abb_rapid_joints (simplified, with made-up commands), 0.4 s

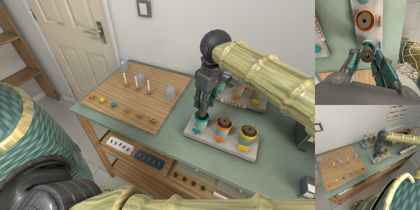R joints 124 61 66 122 107 87 -18, 599 -274 159, 0 0 -100, -97 25 0, 34. Torso joints 560. Camera 120 -429 627, 56 45 -70, 59 -81 -5
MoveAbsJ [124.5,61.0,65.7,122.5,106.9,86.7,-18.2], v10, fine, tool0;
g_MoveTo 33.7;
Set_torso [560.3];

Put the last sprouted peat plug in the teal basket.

MoveAbsJ [121.1,61.6,64.9,123.8,103.3,83.9,-17.4], v150, fine, tool0;
g_MoveTo 31.1;
